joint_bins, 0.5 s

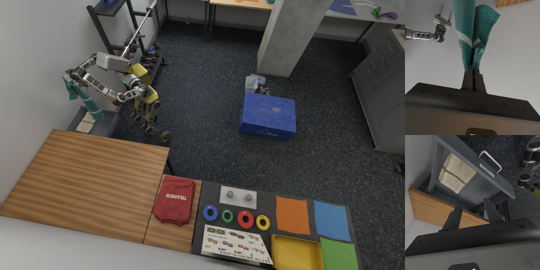R joints 61 75 -54 108 -81 74 -57, 445 -293 983, 26 41 -87, -97 10 -23, 50. L joints 121 24 -52 63 -72 88 -20, 468 51 1436, 38 -76 -53, 93 31 22, 3. Torso joints 399. Base. Camera 440 1400 2361, -35 -34 -87, -73 68 2

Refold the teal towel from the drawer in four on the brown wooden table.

128 128 128 128 128 128 128 116 128 129 128 129 128 128 128 0 128 128 128 166
